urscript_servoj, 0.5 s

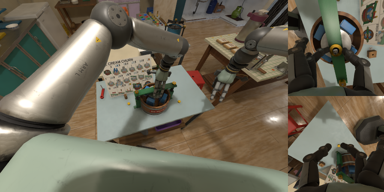R joints 117 46 -131 86 -70 19 -42, 579 -384 249, 0 0 -100, -98 20 0, 23, tips 0 -21 145, 23 102 129, 0 20 147, -23 101 131. L joints 110 -13 -130 66 -69 37 -5, 562 -14 221, -8 19 -98, 98 17 -5, 29, tips 0 24 145, 23 -77 145, 0 -22 146, -23 -78 145. Torso joints 761. Base. Camera 127 7 735, 55 8 -83, 14 -99 0
servoj([2.0499, 0.8035, -2.2933, 1.5082, -1.2236, 0.3377, -0.7278]) # right
rq_move(208) # right
set_thumb([0.000, -0.021, 0.145]) # right
set_index([0.023, 0.102, 0.129]) # right
set_middle([0.000, 0.020, 0.147]) # right
set_ring([-0.023, 0.101, 0.131]) # right
servoj([1.9153, -0.2303, -2.2757, 1.1489, -1.1979, 0.6513, -0.0927]) # left
rq_move(197) # left
set_thumb([0.000, 0.024, 0.145]) # left
set_index([0.023, -0.077, 0.145]) # left
set_middle([0.000, -0.022, 0.146]) # left
set_ring([-0.023, -0.078, 0.145]) # left
set_torso([0.761])
set_base([0.000, 0.000, 0.0000])

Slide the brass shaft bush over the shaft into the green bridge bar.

rq_move(206) # right
set_thumb([0.000, -0.022, 0.145]) # right
set_ring([-0.023, 0.103, 0.128]) # right
servoj([1.9156, -0.2257, -2.2693, 1.1604, -1.1977, 0.6435, -0.0855]) # left
rq_move(227) # left
set_thumb([0.000, 0.002, 0.137]) # left
set_index([0.023, -0.078, 0.145]) # left
set_middle([0.000, 0.010, 0.131]) # left
set_base([0.000, 0.000, -0.0003])
